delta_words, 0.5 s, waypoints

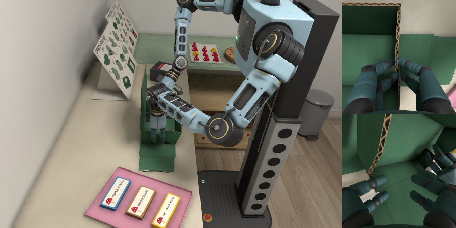R -41 713 1031, -50 60 -62, 38 -49 -78, 41, tips 19 -29 113, 19 29 113, -19 29 113, -19 -29 113. L -14 764 850, 5 100 0, 0 0 -100, 0, tips 19 3 129, 19 -10 129, -19 -5 130, -19 7 130. Base. Camera 1558, 3 60 80, 100 -5 0

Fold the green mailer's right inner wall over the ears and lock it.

R left 1 down 3 near 1 tipnear 1 open 2t500494502i500500500m500500500r500500501 L left 2 down 8 away 3 tipnear 5 ccw 1 tipleft 21t500485491i500525485m500530480r500471482 B500500500
